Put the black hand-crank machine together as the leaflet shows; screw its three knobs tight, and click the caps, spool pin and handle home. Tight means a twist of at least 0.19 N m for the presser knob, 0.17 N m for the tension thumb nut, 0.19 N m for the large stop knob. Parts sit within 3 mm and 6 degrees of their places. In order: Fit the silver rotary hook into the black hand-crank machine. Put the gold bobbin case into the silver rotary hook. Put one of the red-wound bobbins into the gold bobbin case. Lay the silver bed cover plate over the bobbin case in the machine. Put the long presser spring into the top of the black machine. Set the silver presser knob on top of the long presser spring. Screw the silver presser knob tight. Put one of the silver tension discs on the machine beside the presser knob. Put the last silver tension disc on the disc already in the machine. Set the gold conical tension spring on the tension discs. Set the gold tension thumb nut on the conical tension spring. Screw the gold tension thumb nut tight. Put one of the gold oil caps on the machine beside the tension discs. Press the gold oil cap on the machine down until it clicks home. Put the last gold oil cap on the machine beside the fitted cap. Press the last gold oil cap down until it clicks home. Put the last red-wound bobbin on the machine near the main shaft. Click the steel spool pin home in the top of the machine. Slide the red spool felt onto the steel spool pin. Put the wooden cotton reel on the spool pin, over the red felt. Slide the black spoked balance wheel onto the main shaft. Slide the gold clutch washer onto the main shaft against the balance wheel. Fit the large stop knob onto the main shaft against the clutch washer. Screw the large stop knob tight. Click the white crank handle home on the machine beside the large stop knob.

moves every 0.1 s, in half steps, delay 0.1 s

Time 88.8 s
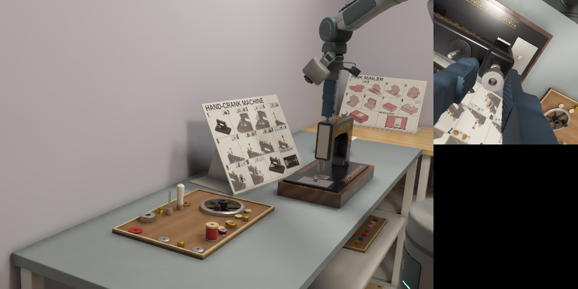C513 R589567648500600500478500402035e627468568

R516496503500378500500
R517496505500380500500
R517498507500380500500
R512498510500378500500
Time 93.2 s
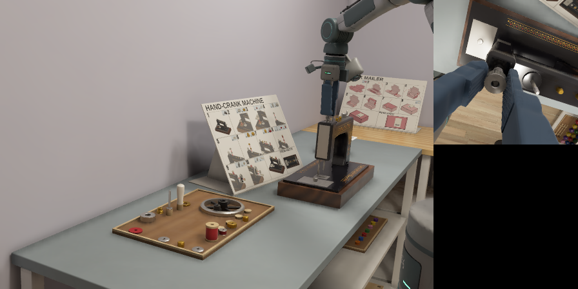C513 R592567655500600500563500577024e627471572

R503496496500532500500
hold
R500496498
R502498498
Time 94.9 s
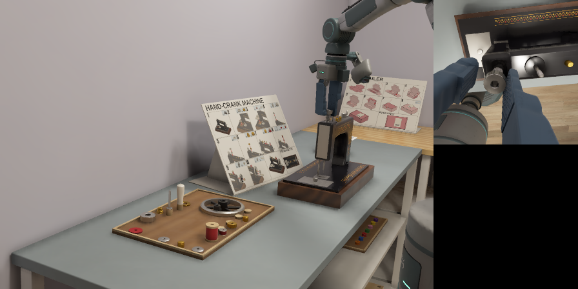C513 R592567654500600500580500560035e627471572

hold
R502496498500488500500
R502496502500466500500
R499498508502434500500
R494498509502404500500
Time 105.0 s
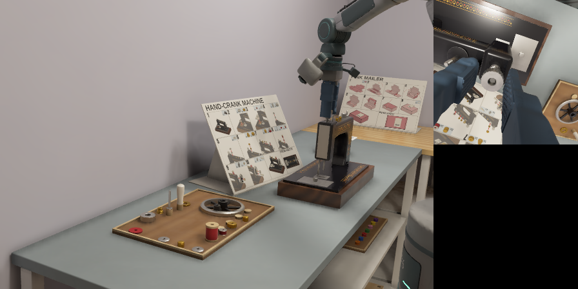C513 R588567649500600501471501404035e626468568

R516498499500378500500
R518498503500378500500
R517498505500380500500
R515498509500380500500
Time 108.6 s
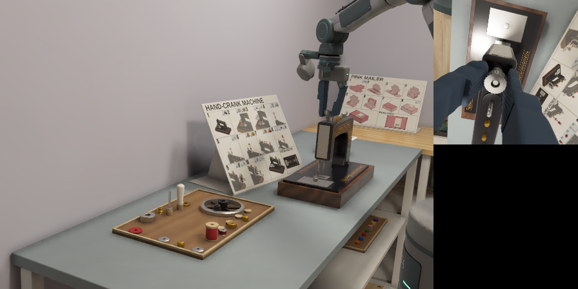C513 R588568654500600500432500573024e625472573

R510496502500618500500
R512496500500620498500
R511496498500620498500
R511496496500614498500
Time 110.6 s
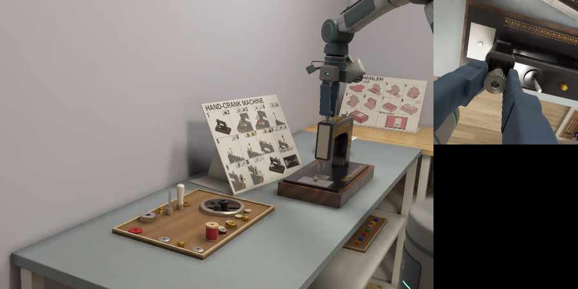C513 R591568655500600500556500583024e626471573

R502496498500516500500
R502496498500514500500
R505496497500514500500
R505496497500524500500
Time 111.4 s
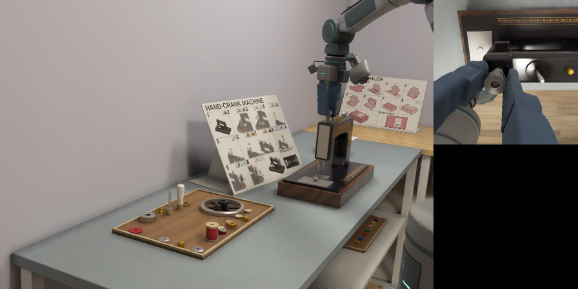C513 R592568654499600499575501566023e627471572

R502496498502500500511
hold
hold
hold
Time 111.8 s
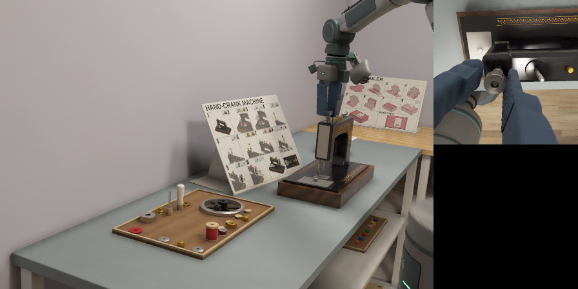C513 R592568654499600500575501566034e627471572

hold
R502496498
R504492499
R504480499
R502464498
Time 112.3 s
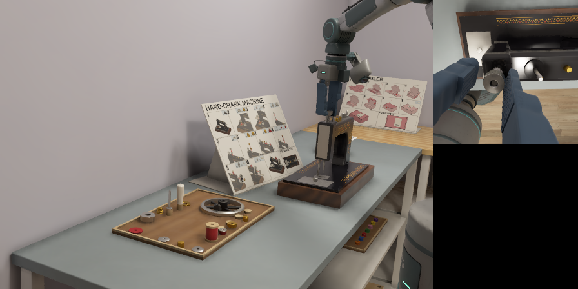C513 R592567655499600500575501566034e627471572

R499450496
R494444489
R483450479500498500500
R471460469500490500500
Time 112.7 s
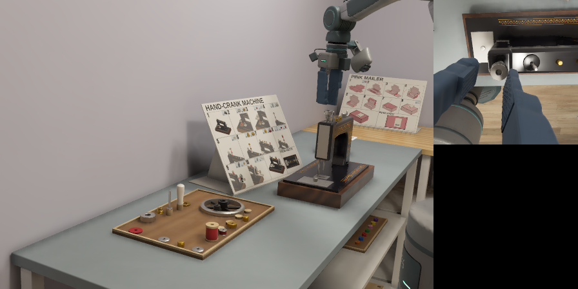C513 R591557654499600500575500566034e628469569

R459474457500474500500
R452486449500456500500
R450496449500448500500
R453502452500446500500
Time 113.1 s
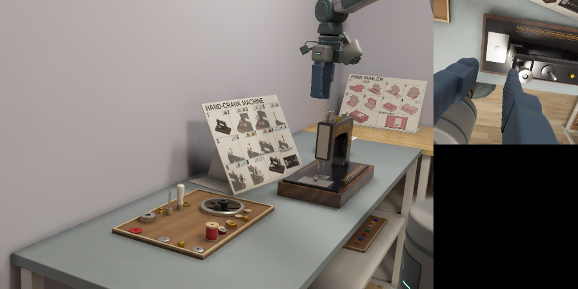C513 R581553643500600500554500584034e625466563

R457504456500444502500
R461506457500444502500
R462506459500446500500
R464508462500446500500
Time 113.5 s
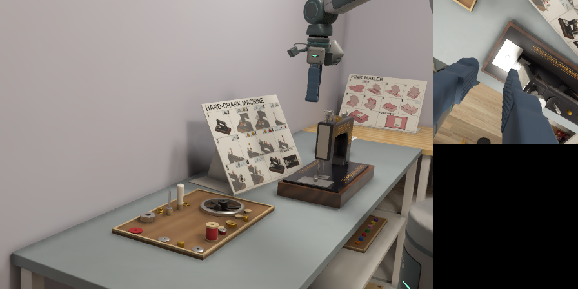C513 R572555635500600500516500599034e623465559

R465508464500446502500
R467508464500446502500
R469508464500446502500
R469510466500446500500
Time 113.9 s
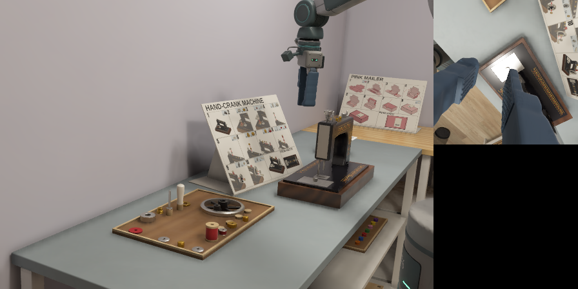C513 R564557628500600500476500597034e621465556

R471510469500446500500
R471510469500446500500
R473510469500446502500
R473510469500444502500
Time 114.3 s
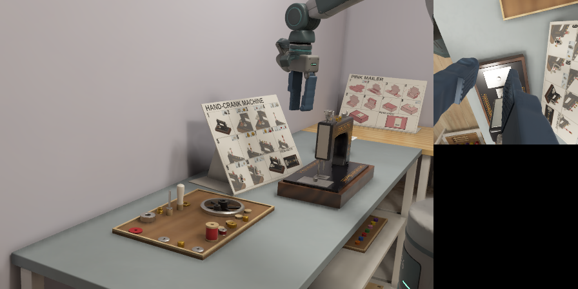C513 R558560622500600500440500580034e618465555

R472510471500444502500
R472508471500446500500
R474510471500446500500
R474510471500446500500
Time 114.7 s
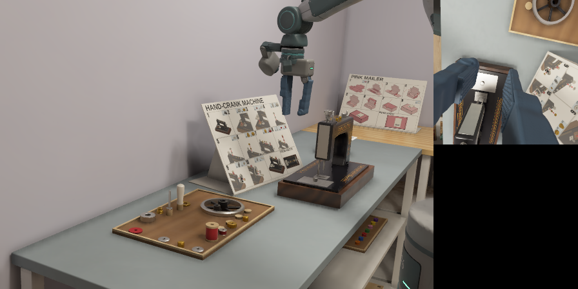C513 R551562616500600501413500550034e615465553

R474510471500446502500
R474510471500446502500
R476510472500446500500
R476510472500446500500
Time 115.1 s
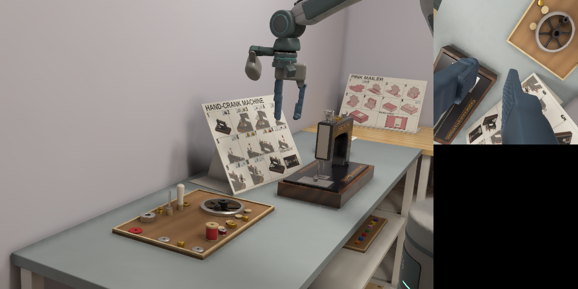C513 R546565610500600501401500512034e613466552

R474510473500446500500
R476510474500446502500
R476512474500446502500
R476512472500444500500
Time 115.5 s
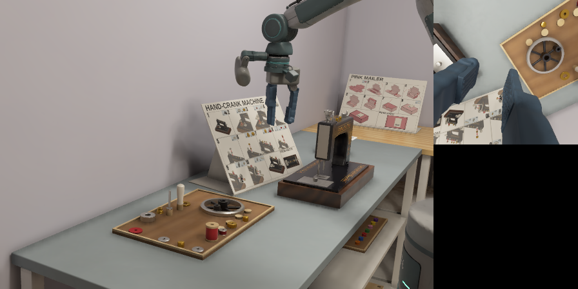C513 R540568605500600501404500473034e610467551

R474510471500444500500
R476510474500446500500
R478510474500446500500
R476512474500446502500
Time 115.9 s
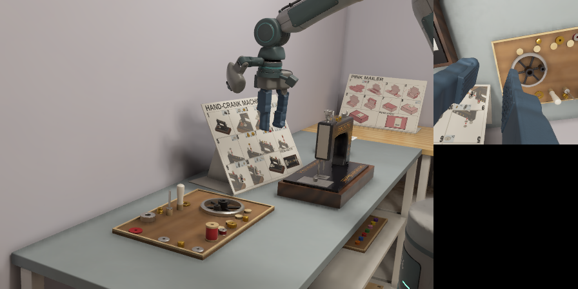C513 R535571600500600501419501441034e607468550

R476512474500446502500
R476512474500446500500
R476512474500446500500
R476512474500446500500
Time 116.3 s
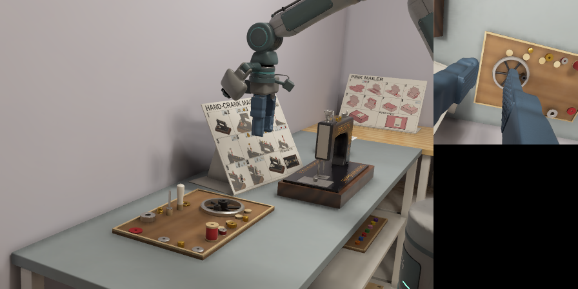C513 R529574595500600501454501411034e603469549

R478512474500446500500
R476512474500446502500
R476512474500446502500
R476512474500444500500
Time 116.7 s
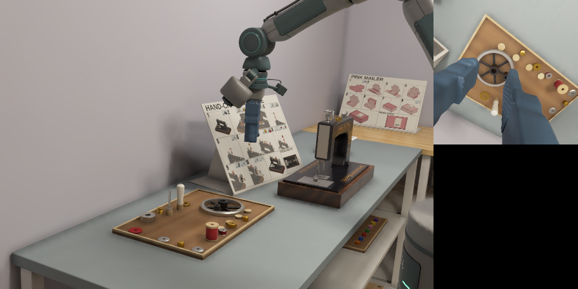C513 R524577590499600501492501400034e600471548

R476512474500444500500
R474512473500446500500
R474514471500446502500
R476514472502446502500
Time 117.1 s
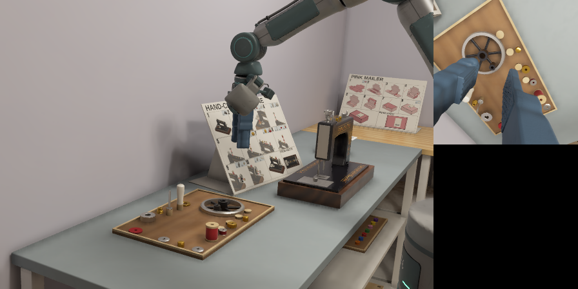C513 R518581584499600501532501405034e595473547

R476514474502446502500
R474514471500446500500
R474516471500446500500
R474516471500446500500
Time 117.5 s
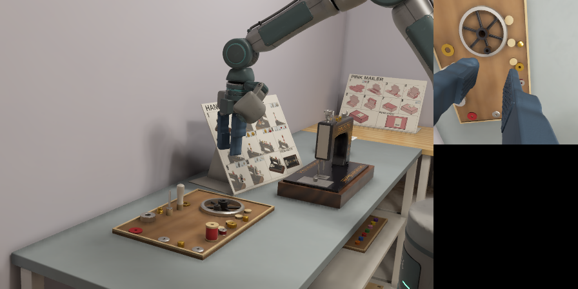C513 R512584579499600501566502425034e591475545

R474516473500446500500
R474516473500450500500
R485508481500468502500
R497502491500488502500
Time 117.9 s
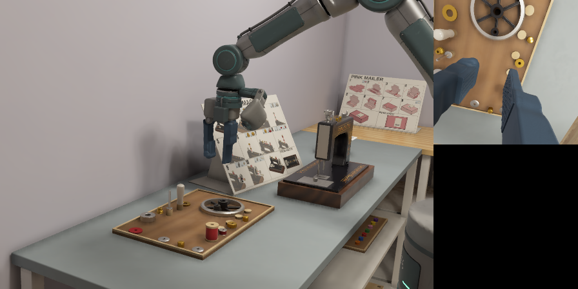C513 R507588574499600501587502451034e587478544

R502496498
hold
R498498498500498500500
R490506488500478500500
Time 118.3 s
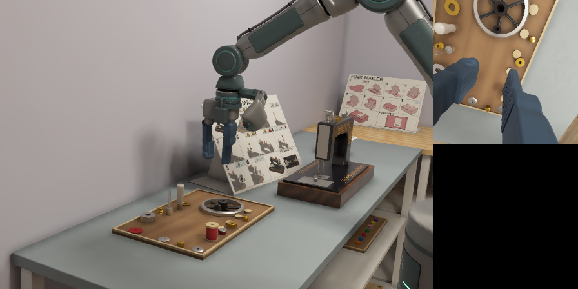C513 R507588574498600500588502453034e587478544

R480514476500458500500
R473520469502446500500
R469520468502444500500
R469520468500446502500
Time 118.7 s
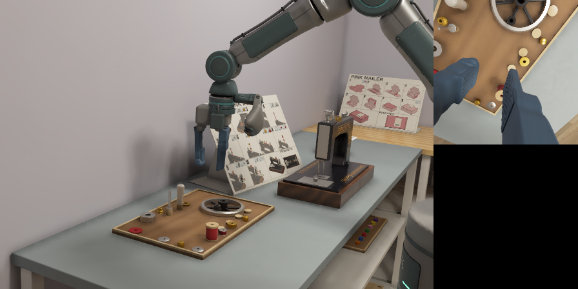C513 R503591569498600501598502481034e584480543

R469522466500446502500
R469524466500446500500
R467526464500446500500
R464530464500446502500
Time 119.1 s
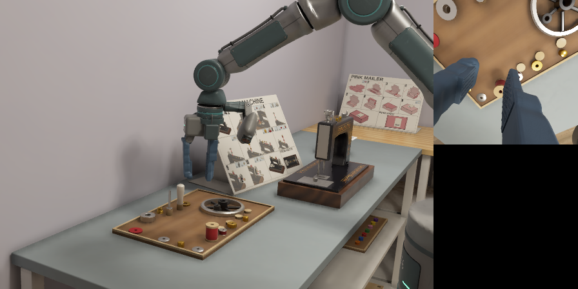C513 R494597561498600500597502525034e576487541

R462532461500446502500
R460536459500446502500
R457542456500450500500
R453552454500466500500
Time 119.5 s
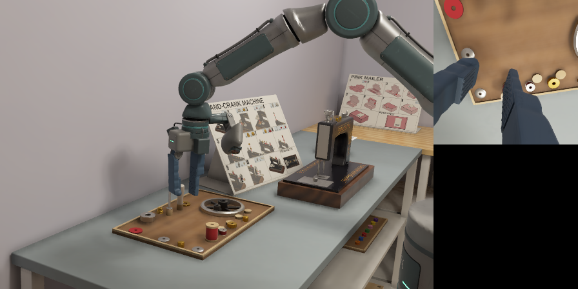C513 R486605553499600499580502560034e568495538

R451560453500484502500
R462562461
R474556471
R486544486
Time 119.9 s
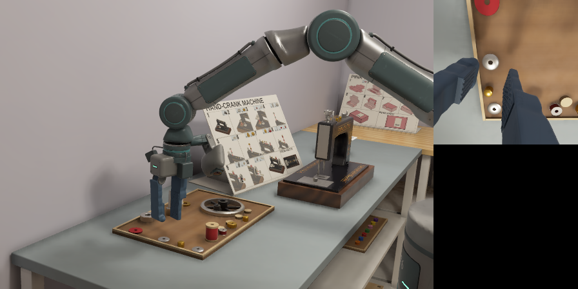C513 R477619545499600499575502566034e560506534

R495530495
R500514500
hold
R504498499
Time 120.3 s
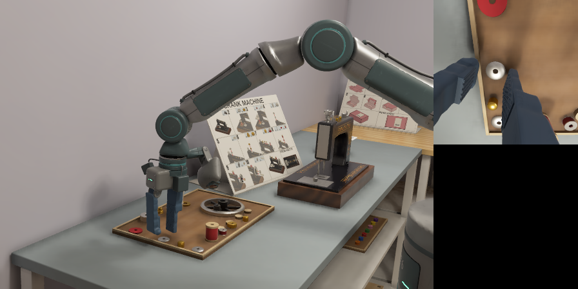C513 R476623544498600499575502566034e559509534

hold
R502500500500500500486
R502506500
R506514503
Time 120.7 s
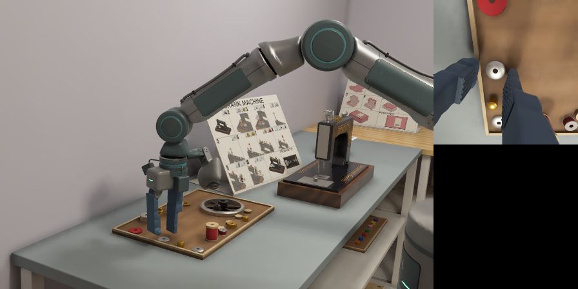C513 R476624544498600499575502566020e558509534

R506518501
R504516501
R502510500
R502506500
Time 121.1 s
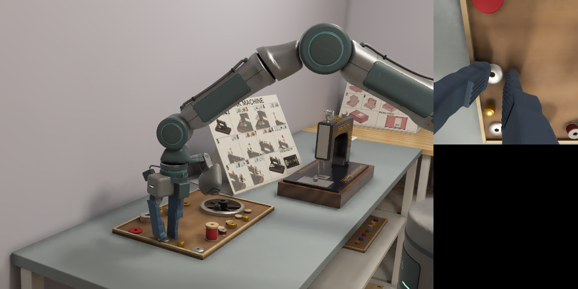C513 R477628544498600499575502566020e557511534

hold
R502502500
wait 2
R502500500
R502500500500498500500
R500498500502488500500
R498498502502476500500
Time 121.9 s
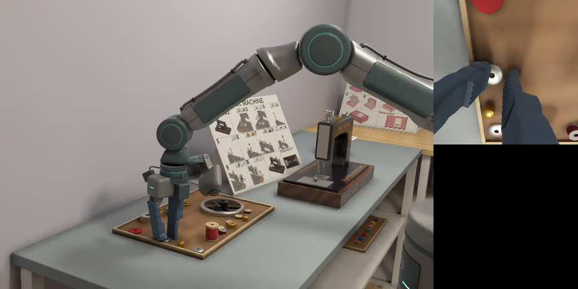C513 R477628544498600499574502567020e557512534

R498498502500472500500
R499498504500470500500
R499498504500470500500
R498498502500472500500
